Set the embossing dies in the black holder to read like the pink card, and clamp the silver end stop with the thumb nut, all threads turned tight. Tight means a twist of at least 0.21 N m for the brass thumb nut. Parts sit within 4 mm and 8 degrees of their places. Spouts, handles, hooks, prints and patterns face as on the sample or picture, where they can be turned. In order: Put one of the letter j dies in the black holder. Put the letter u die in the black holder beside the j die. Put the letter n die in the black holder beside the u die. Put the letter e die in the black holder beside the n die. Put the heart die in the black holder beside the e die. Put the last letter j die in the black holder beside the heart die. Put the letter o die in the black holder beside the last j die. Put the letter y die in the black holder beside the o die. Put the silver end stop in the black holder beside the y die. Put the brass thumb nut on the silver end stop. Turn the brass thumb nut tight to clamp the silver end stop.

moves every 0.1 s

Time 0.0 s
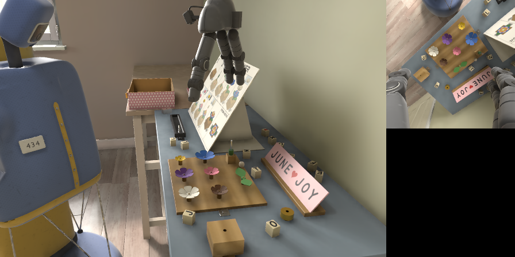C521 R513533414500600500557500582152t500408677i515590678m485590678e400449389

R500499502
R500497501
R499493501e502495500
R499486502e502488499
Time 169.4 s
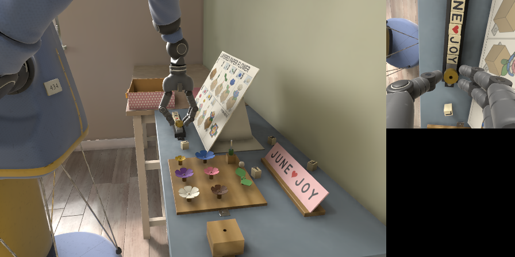C521 R486590505500600500598500519028t500474677i515525679m485525678e476437417

Rt500506500i500494500m500495500
Rt500501500i500494500m500495500
Ri500494500m500495500
Ri500494499m500495500
Rt500504499i500498499m500499500
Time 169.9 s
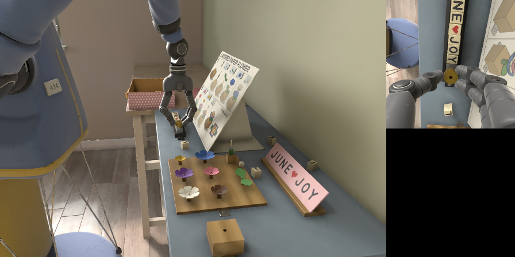C521 R486589505500600500598500519022t500475677i515519679m485520678e476437417

Rt500507498i500497499m500498499
Rt500510497i500495498m500496498
Rt500510497i500494498m500495498
R499499501500507500500i500493498m500494498
R500499501500518500500
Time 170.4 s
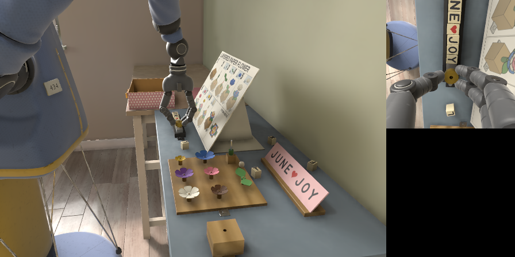C521 R486590505500600500599500515019t500477677i515518679m485520678e477437416

R500499501500530500500
R499498501499541500500e507508495
R499499501499546500500
R499499500500547500500e508510493
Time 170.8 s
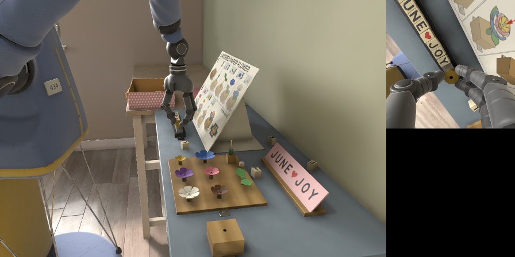C521 R486590505500600500587500450019t500477677i515518679m485519678e480441414

R499498500500547500500
R499499500500546500500
R499499500500546500500e507511494
R498498500499547500500
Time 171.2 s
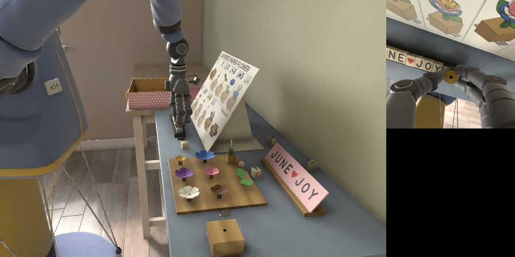C521 R486589505500600500532500405019t500477677i515518679m485519678e483445411

R498499501499547500500
R498499500500547500500e508512494
R498498500500547500500
R498499500500546500500
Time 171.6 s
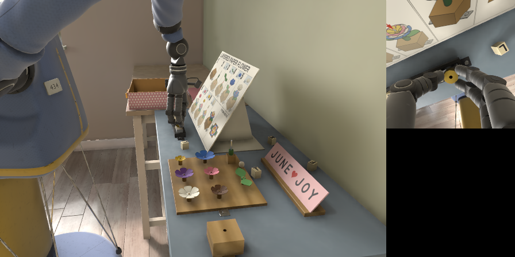C521 R486590505500600500461500408019t500477677i515518679m485519678e486449409

R498499501500546500500e506511496
R498499501500547500500
R498499501500547501500e506511496
R498499501500546501500
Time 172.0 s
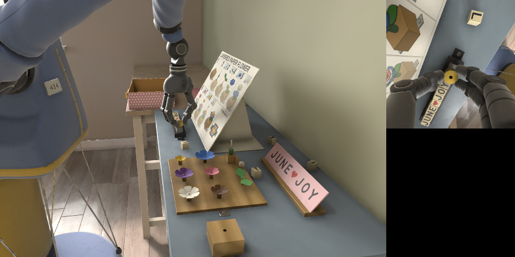C521 R486590505500600500410500456019t500477677i515518679m485519678e489454407

R498498501499547500500
R498498501499547500500e506511497
R498499502500546500500
R498499502500547500500e506510495
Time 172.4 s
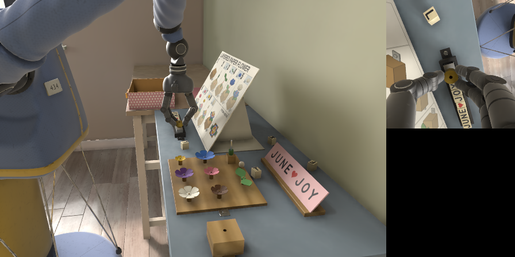C521 R486590504500600500404500527019t500477677i515518679m485519678e491459405

R498499502500547500500
R498498502500547500500e505510496
R499498502500547500500
R499499502500546500500e506511495
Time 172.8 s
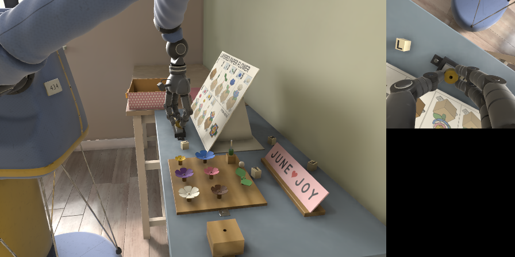C521 R486590504500600500446500584019t500477677i515518679m485519678e493463404

R499498502500546500500
R499498502500547500500e505510496
R499499501500547500500
R499498501500547500500e504510496
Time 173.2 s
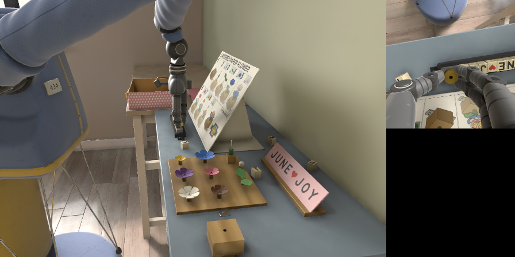C521 R486590505500600500515500599019t500477677i515518679m485519678e495467403

R500498501500547500500
R500499501500546500500e504509496
R500498501500540500500
R499498501500532500500
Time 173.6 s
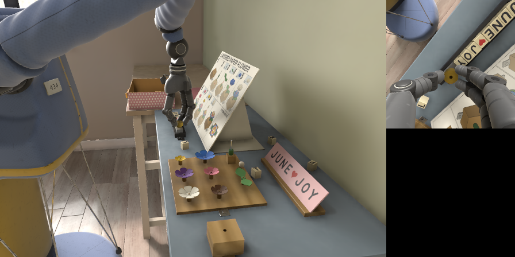C521 R486590505500600500568500574019t500477677i515518679m485519678e497471402

R500499501500520500500
hold
hold
R499498501500501499500t500509497i500495498m500495499
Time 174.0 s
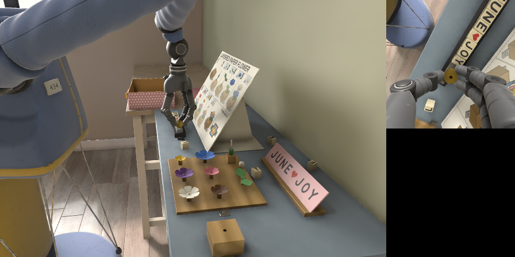C521 R486590505500600500580500560019t500477677i515518679m485519678e498472402

Rt500504499i500498499m500498499
R500499501t500499500i500501500m500500499
R500499501500497500500t500498500i500502500m500502500
R499499501500487500500t500497500i500503500m500503500e498496500
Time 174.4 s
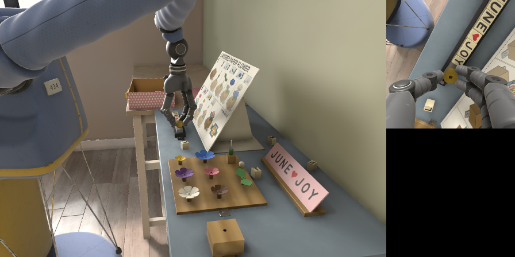C521 R486590505500600500578500563023t500475677i515519679m485520678e498472402

R499499501500476500500t500497500i500504500m500504500
R499499501499466500500t500494499i500509499m500507500
R499499501500457500500t500496499i500507499e497494501
R499499501500454500500t500499499
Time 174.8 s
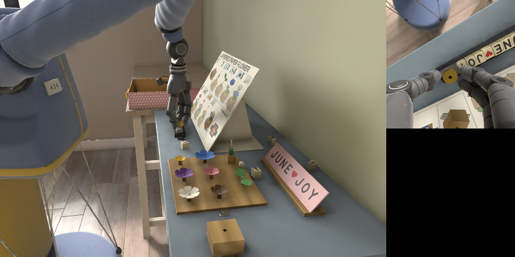C521 R486590505500600500540500592034t500470677i515526678m485526678e496469403

R499499500500454500500e496492501
R499499500500453500500
R498499501500453500500t500501500e496492501
R499499501500453500500
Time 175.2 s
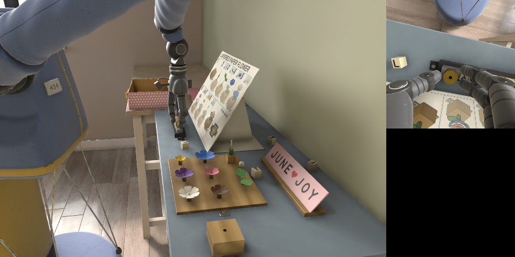C521 R486590505500600500461500592035t500470676i515528678m485528678e494465404

R499498501500453499500e496492502
R499499501500454499500
R499499501500454500500e496492502
R500499501500453500500
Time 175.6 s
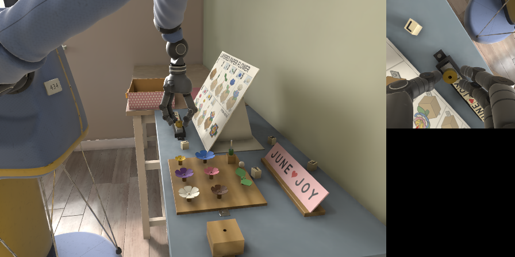C521 R486590505500600500410500543035t500471676i515528678m485528678e492461405

R500499501500453500500e495491502
R499499501500453500500
R499499501500454500500e495491503
R499499501500454500500
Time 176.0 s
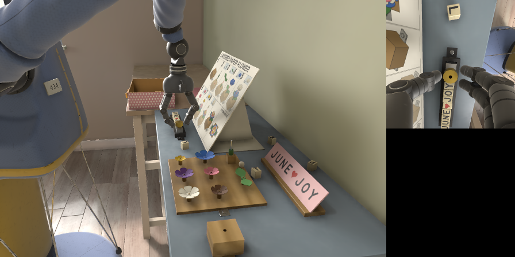C521 R486590505500600500404500472035t500471676i515528678m485528678e490456407

R499498501500453500500
R499499501500453499500e495491502
R499499501500454499500
R499499501500454500500e494491503
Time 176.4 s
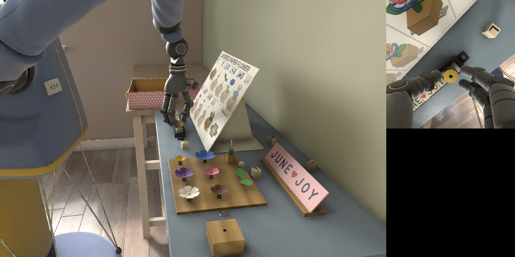C521 R486590505500600500439500421035t500471676i515528678m485528678e487452409

R499499501500453500500
R499498501500453500500e494491503
R499499501500453500500
R499499501500454500500e495491504
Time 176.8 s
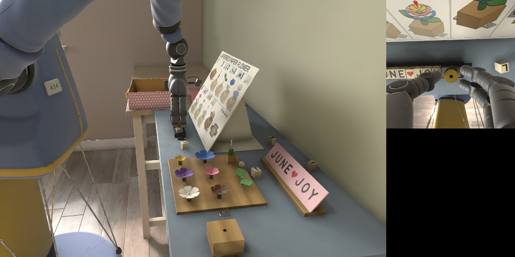C521 R486590505500600500507500400035t500471676i515528678m485528678e485447411

R499499501500454500500
R499499501500453500500e494491504
R499500500500453500500
R499498501500453500500e493491504
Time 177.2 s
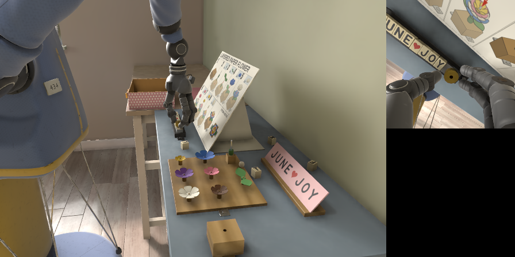C521 R486590505500600500577500437035t500471676i515528678m485528678e482443413

R499498501500453500500
R499499501500454500500e493491505
R499499501500456500500
R499499501500463500500
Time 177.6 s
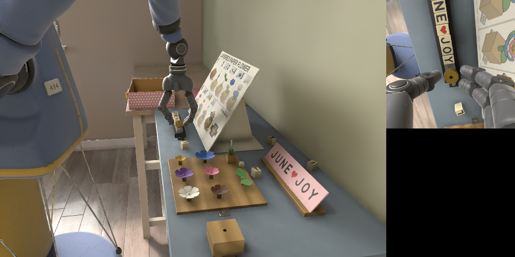C521 R486590505500600500600500493035t500471676i515528678m485528678e478438416

R499499501500472500500e496495503
R499499501500485500500
hold
hold
Rt500504500i500496500m500495500
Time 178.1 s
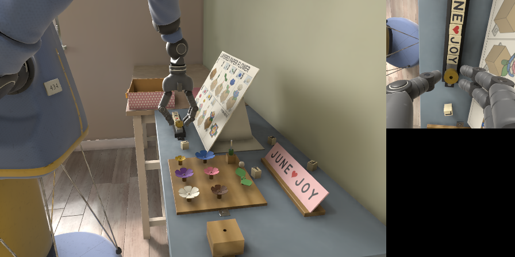C521 R486590505500600500598500520035t500471676i515528678m485528678e476437417

R500500501
Rt500504500i500496500m500495500
Rt500504500i500496500m500495500
Rt500499500i500496500m500495500
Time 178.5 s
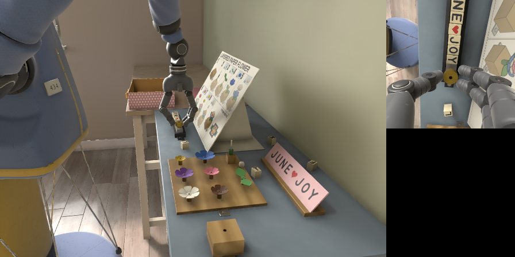C521 R486590505500600500598500519026t500475676i515524678m485523678e477437417

Rt500499500i500496500m500495500
Ri500496500m500499500
Ri500496500
Ri500496500
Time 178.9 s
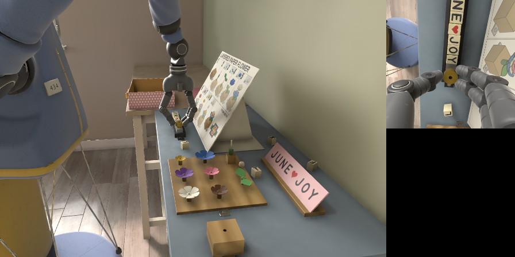C521 R486590505500600500598500519023t500474677i515519678m485520678e477437417

R499500500500502500500i500495500
R499500500500512500500t500501500i500499500m500498500
R499499501500523500500t500504499i500498499m500496499
R499499501500534500500t500507498i500496498m500494498e507507495
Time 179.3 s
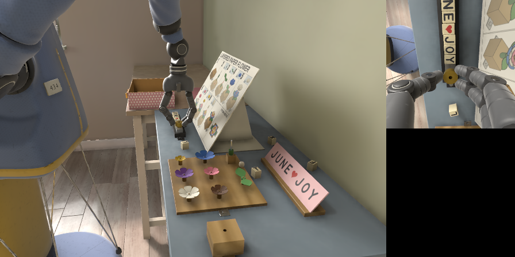C521 R486590505500600500600500501021t500475676i515517678m485519678e478438416

R498499501500543500500t500507498i500495498m500494498
R498499500500546500500m500494498
R499499500500547500500e508512492
R498499501499547500500
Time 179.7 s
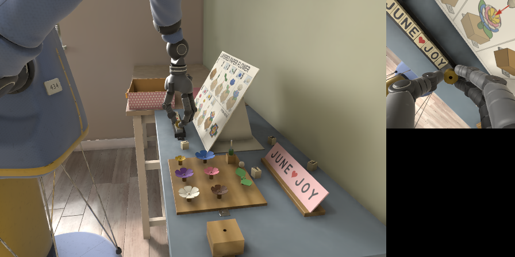C521 R486590505500600500583500445019t500476676i515517678m485519678e481442413

R498499501499547500500e508511495
R498499501500547500500
R498499501500546500500e508511493
R498499501500546500500
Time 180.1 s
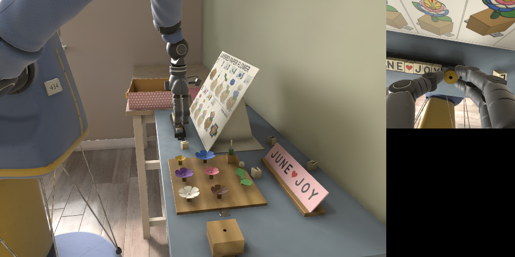C521 R486590505500600500517500401019t500476676i515517678m485519678e484447411

R498499501500547500500e507511494
R498499501500547500500
R498499501500547500500e507511495
R498499502500547500500
